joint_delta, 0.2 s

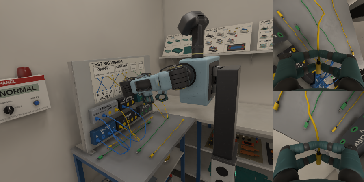R joints 55 68 -69 100 77 -76 -5, 469 -334 151, 6 8 -100, 81 58 9, 0, tips 19 -5 106, 19 5 106, -19 11 107, -19 -11 107. L joints 78 12 -85 92 78 -92 49, 423 -31 223, 0 0 -100, -86 52 0, 0, tips 18 5 106, 19 -6 106, -19 -11 107, -19 11 107. Torso joints 862. Base. Camera -190 874 602, 60 -76 -23, -79 -60 -8

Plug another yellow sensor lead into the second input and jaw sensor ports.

R529446509557493456495501t500511490i500484485m500481483r500517484 L528557529557537467382500t500490491i500516485m500518484r500483485 B500500500
